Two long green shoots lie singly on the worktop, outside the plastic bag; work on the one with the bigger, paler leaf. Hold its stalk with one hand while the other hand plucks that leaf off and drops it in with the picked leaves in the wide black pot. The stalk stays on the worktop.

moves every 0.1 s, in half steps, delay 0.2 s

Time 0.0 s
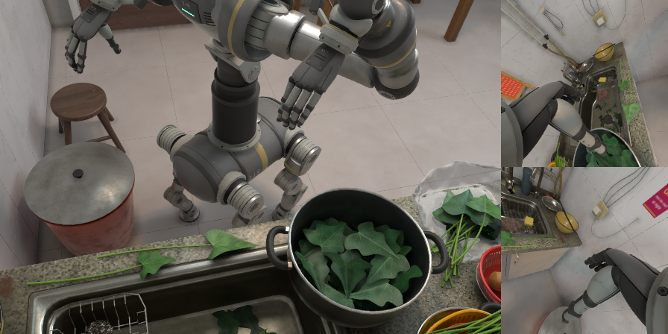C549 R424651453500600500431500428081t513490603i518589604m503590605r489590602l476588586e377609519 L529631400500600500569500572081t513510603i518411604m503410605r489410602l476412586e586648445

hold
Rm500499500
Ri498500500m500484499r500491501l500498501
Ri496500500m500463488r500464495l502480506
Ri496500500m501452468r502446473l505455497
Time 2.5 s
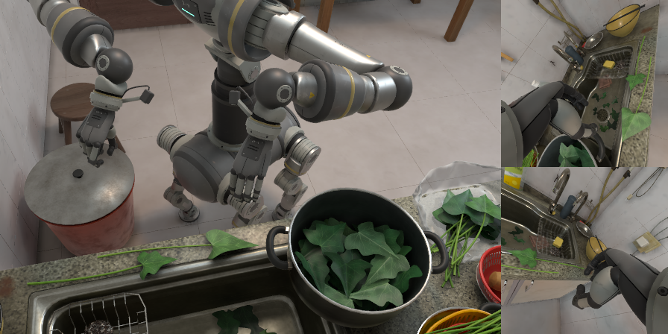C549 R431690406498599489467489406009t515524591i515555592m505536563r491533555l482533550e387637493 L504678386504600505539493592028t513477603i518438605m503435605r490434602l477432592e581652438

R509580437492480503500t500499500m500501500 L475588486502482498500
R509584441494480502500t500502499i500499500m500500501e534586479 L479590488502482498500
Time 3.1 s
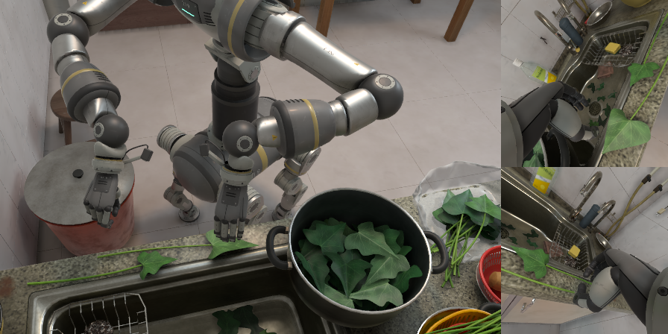C549 R434720385500598482494482402003t515527589i515550590m505536562r491534555l482533549e400664486 L496710382506599509517491598040t513487604i518434606m503434605r490434602l477432592e573649428

R501572482494486502500 L498564498502488498500
R501552490496490500500 L498546500502490500500
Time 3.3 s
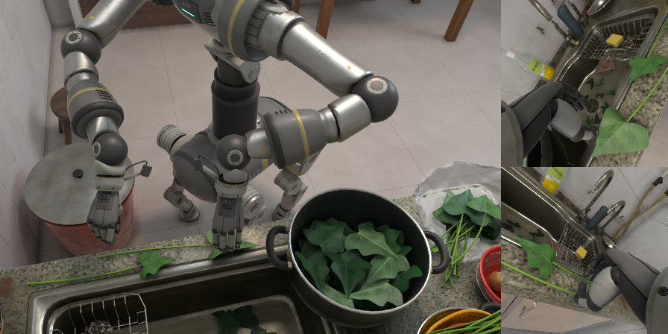C549 R435727383500598480498480402007t515526590i515554591m505536562r491534556l482533550e405672485 L496717382506599509513490599040t513487604i518434606m503434605r490434602l477432592e569648425

R500536498498494500500 L500532500500494500500
R500520500498496500500 L500518500
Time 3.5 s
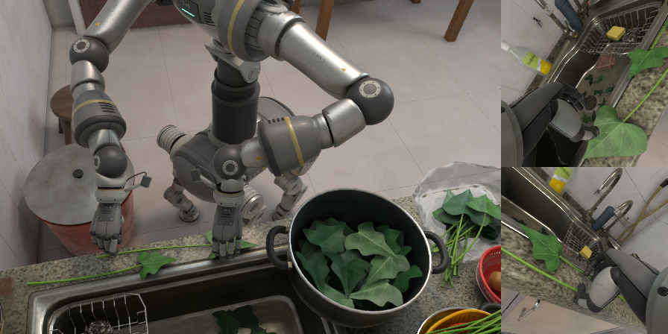C549 R435733381501598479503479402008t515525590i515554591m505537562r491534556l482533550e408675485 L495722382506599510509489599040t513487604i518434606m503434605r490434602l477432592e567647422

L500508500500498498500
hold
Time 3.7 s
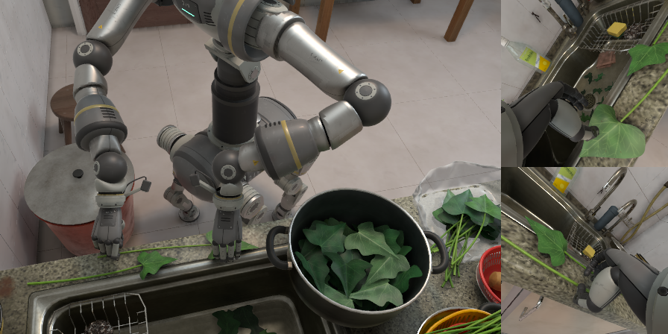C549 R435736381501598478504478403008t515525590i515554591m505537562r491534556l482533550e408676485 L495724382506599510508490599040t513487604i518434606m503434605r490434602l477432592e566647422

R500500500 L500498500500500500500
hold
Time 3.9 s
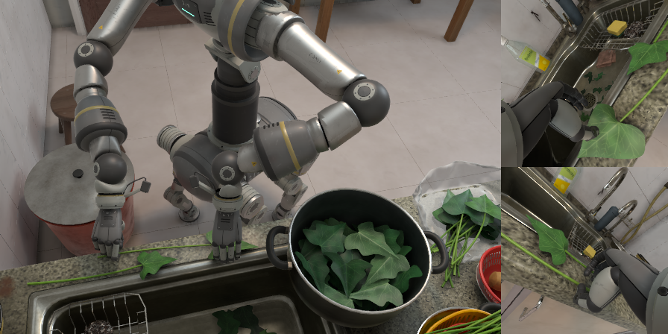C549 R435736381501598478504478403008t515525590i515554591m505537562r491534556l482533550e409676485 L495725382506599510507489599040t513487604i518434606m503434605r490434602l477432592e565647421

R500502502
R500506502500498500500
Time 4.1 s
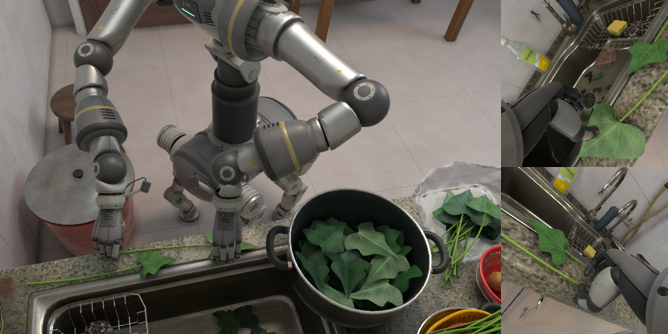C549 R435736381501598478504478403008t515525590i515554591m505537562r491534556l482533550e409676485 L495724382506599510507490599040t513487604i518434606m503434605r490434602l477432592e565647421

R498510502
R500512502
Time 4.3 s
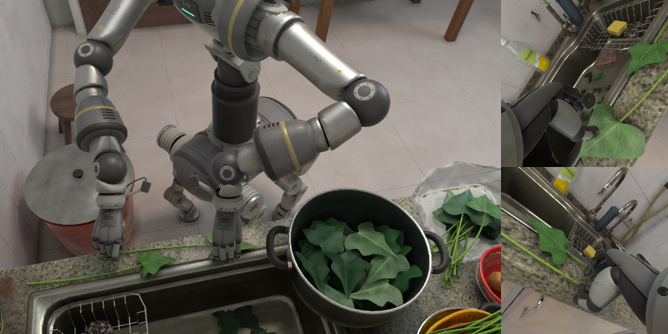C549 R435737381501598478505478403008t515525590i515554591m505537562r491534556l482533550e408677485 L495724382506599510507490599040t513487604i518434606m503434605r490434602l477432592e565647421

R500512500
R500510500
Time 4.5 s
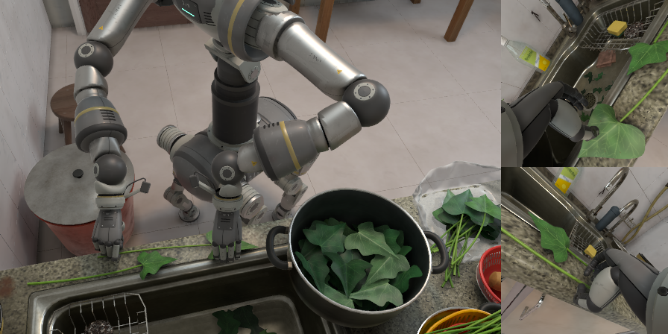C549 R434738382501598478505478403008t515525590i515554591m505537562r491534556l482533550e409677485 L495724382506599510507490599040t513487604i518434606m503434605r490434602l477432592e565647421

R500500500
hold
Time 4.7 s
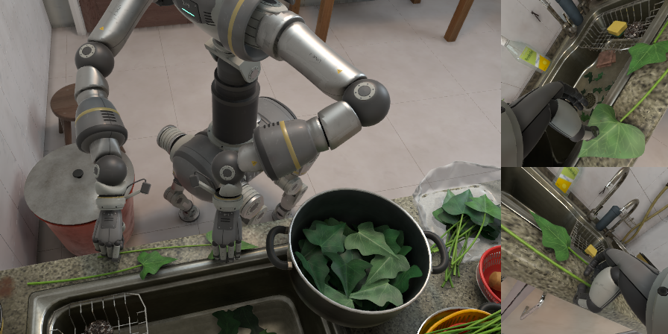C549 R434738382501598478505478403007t515525590i515554591m505537562r491534556l482533550e409677485 L495724382506599510507490599040t513487604i518434606m503434605r490434602l477432592e565647421

Rt500499501
hold
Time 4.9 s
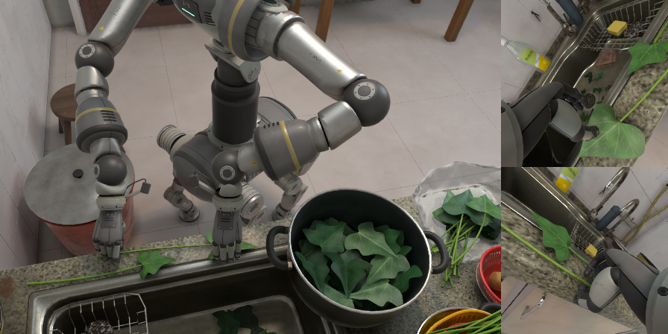C549 R434738382502598478505478403008t515525590i515554591m505537562r491534556l482533550e409677485 L495724382506599510507489599040t513487604i518434606m503434605r490434602l477432592e565647421

hold
hold
Rt500500501 L500510502500502500500
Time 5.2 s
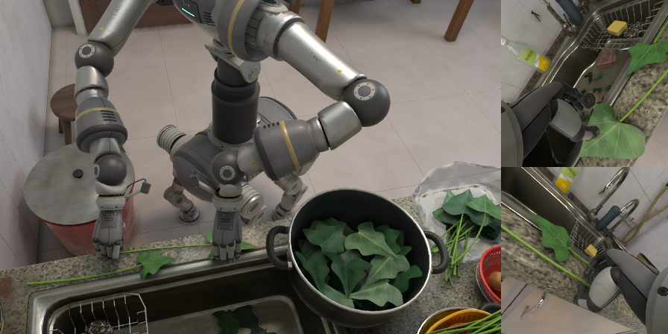C549 R434738382501598478505478403008t514525590i515554591m505537562r491534556l482533550e409677485 L495724382506599510507490599040t513487604i518434606m503434605r490434602l477432592e565647421

L498522504
L498530502
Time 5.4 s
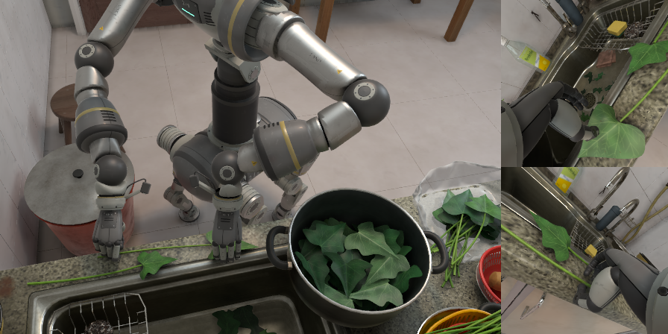C549 R434738382501598478505478403008t514525590i515554591m505537562r491534556l482533550e409677485 L495725382506599510508490599040t513487604i518434606m503434605r490434602l477432592e565647421

Rt500501500i500499500 L498532500t500498500i500502500m500502500r500502500l500501500e483492487
R500502498t500504500i500495500 L500528500t500495500i500506500m500505500r500505500l500505500e481490486
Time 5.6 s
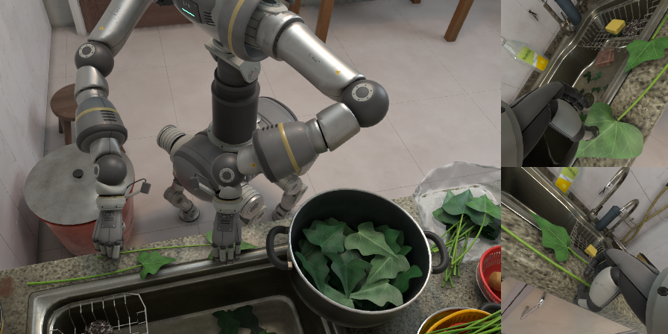C549 R435738382501598478505478403008t514525591i515554591m505537562r491534556l482533550e409677485 L495728382506599510508490599040t513487604i518434606m503434605r490434602l477432592e564647420

R500504498 L500518500m500505500r500505500e487492491
Ri500495500 L500510502t500496500i500506500m500505500r500505500l500505500e494496496
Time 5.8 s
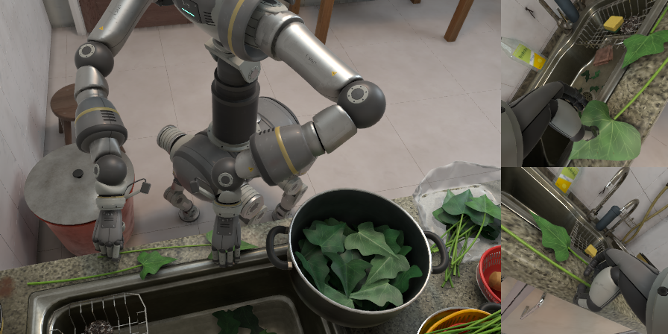C549 R434738382501598478505478403007t514526591i515553591m505537562r491534556l482533550e409677485 L495731382506599510508490599036t513485604i518436606m504436605r490436602l477433592e562646419

R500504498i500495500 L500504504t500496500i500506500m500505500r500505500l500505500e498496498
R500506498i500495500 L500500506t500496500i500506500m500505500r500505500l500505500e500498500
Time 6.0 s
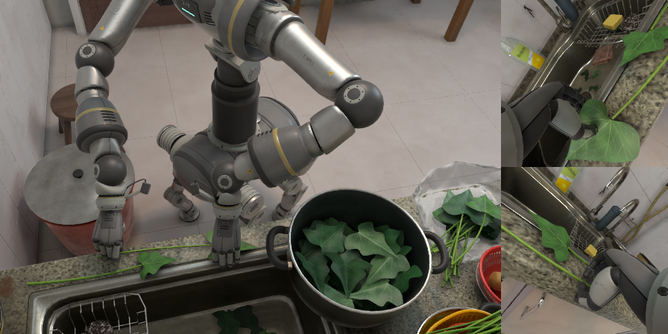C549 R434738382501598478505478403002t514529590i515550592m505537562r491534556l482533550e409677485 L495733382506599510508490599030t513482604i518440606m504440605r490439602l477437592e561645418

Rt500502500i500495500 L502500506t500496500i500506500m500505500r500505500l500505500
Rt500502501i500495500 L502500504t500496500i500506500m500505500r500505500l500505500
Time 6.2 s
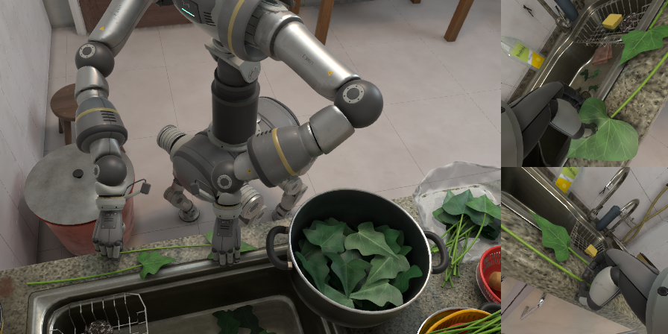C549 R434738381501598478505478403000t514530590i515547592m505537562r491534556l482533550e409677485 L495733383506599510508490599024t513480604i518444606m504443605r490442602l477440592e561645418

R500504498t500503501i500497500 L500500504t500496500i500506500m500505500r500505500l500505500
R500504498i501495499 L500500506t500496500i500506500m500505500r500505500l500505500
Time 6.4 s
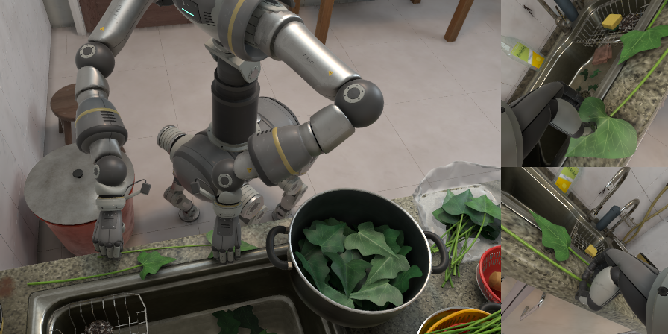C549 R435738381501598478505478403000t514531589i516544592m505537562r491534556l482533550e409677485 L495733384506599510508490599019t513478604i518447606m504446605r490445602l477443592e561645418

Rt500504501i501495498 Lt500496500i500506500m500505500r500505500l500505500
L500500502t500495500i500507500m500505500r500505500l500505500
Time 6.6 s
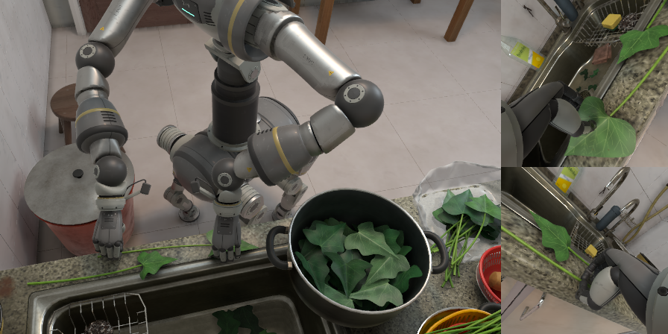C549 R435738381501598478505478403000t514531590i516544593m505537562r491534556l482533550e410677485 L495733384506599510508490599014t513476604i518451606m504449605r490448602l477446592e561645418

Rt501502499i501496497r500500499 L500500502t500495500i500507499m500505500r500505500l500505500
Rt501505497i501493495m500500498r500500498l501500498 Lt500495500i500507498m500505500r500505500l500505500
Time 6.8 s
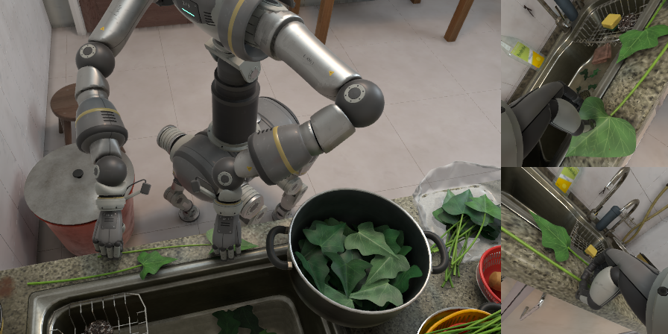C549 R435738381501598478505478403000t514532591i516544593m505537562r491534556l482533550e409677485 L495733385506599510508490599006t513473605i518455606m504452606r490452602l477450592e561645418

Rt501507496i502491494m500500497r500500497 Lt499495500m500505500r500506500l500506500
Lt499495500i500503499m500506500r500506500l500506500
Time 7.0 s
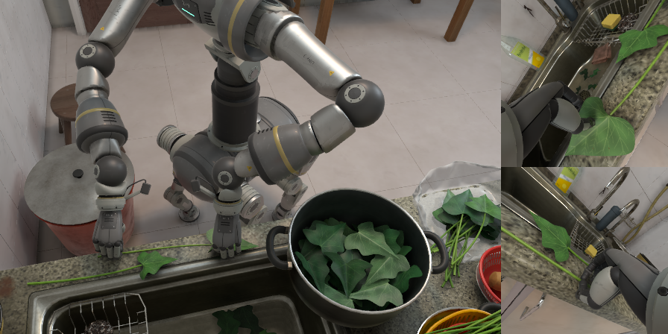C549 R435738381501598478505478403000t515532590i516544593m505537562r491534555l482533550e409677485 L495733385506599510508490599002t513471605i518459605m504455606r490454602l477452592e561645418

Rm500500497r500500498l501500498 Lt500493499m500506499r500506500l500506500
Rr500500498 Lt500492499l500505500
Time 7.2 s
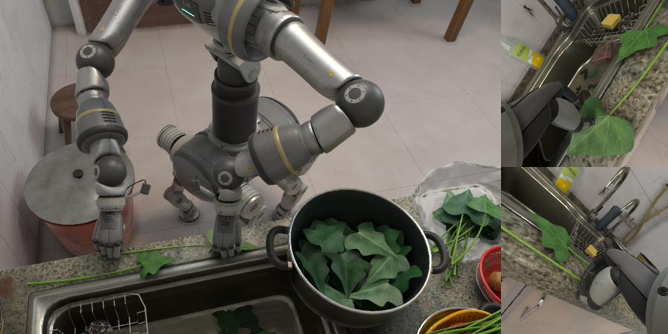C549 R435738381501598478505478403000t514531590i516543593m506537560r492534553l482533548e410677485 L495733385506599510508490599000t513471605i518459605m503457606r489457603l477456592e562645418

Rm500500497r500500498l500500498 L500502500t500494498i499502499m500502498
Rr500500498l500500498 Lt500489496i499505498m500504498
